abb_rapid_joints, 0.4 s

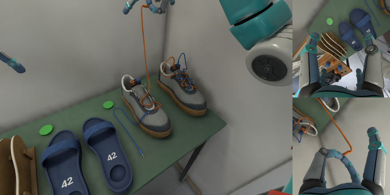R joints 25 24 2 116 20 -101 15, 521 -337 366, 62 -1 -79, 79 -1 62, 0, tips 0 -5 112, 80 0 119, 0 6 112, -86 0 117. L joints 74 30 -69 84 -101 89 -23, 480 88 312, 0 0 -100, 0 -100 0, 126, tips 0 73 123, 73 0 123, 0 -73 123, -73 0 123. Torso joints 665. Base. Head -36 44. Camera 143 -48 462, 58 -42 -70, -59 -81 0
T_ROB_R: MoveAbsJ [24.8,24.1,1.7,116.3,20.3,-101.2,15.4], vmax, fine, tool0;
T_ROB_R: g_MoveTo 0.0;
T_ROB_R: Set_thumb [0.0,-5.1,111.7];
T_ROB_R: Set_index [80.0,0.0,119.2];
T_ROB_R: Set_middle [0.0,6.4,112.1];
T_ROB_R: Set_ring [-86.0,0.0,116.8];
T_ROB_L: MoveAbsJ [73.7,30.1,-68.9,84.4,-101.2,89.2,-23.0], vmax, fine, tool0;
T_ROB_L: g_MoveTo 126.1;
T_ROB_L: Set_thumb [0.0,72.7,123.1];
T_ROB_L: Set_index [72.8,0.0,123.1];
T_ROB_L: Set_middle [0.0,-72.8,123.1];
T_ROB_L: Set_ring [-72.8,0.0,123.1];
Set_torso [664.8];
Set_base [0.0,0.0,0.0];
Set_head [-36.0,44.4];

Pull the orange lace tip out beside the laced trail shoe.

T_ROB_R: MoveAbsJ [27.9,25.3,3.1,115.8,21.3,-102.0,15.1], vmax, fine, tool0;
T_ROB_R: g_MoveTo 0.4;
T_ROB_R: Set_thumb [0.0,-1.3,108.6];
T_ROB_R: Set_index [80.4,0.0,119.4];
T_ROB_R: Set_middle [0.0,-0.8,106.9];
T_ROB_R: Set_ring [-87.5,0.0,115.7];
T_ROB_L: MoveAbsJ [73.7,30.1,-68.9,84.4,-101.2,89.2,-22.9], vmax, fine, tool0;
